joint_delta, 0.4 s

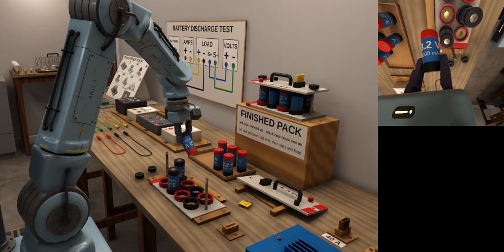R joints -8 15 19 112 -32 66 -87, 449 150 142, 3 -12 -99, -97 -24 0, 30. Torso joints 449. Camera -21 -648 467, 51 81 -29, 85 -53 0

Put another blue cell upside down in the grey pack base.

R742461513600888421161491
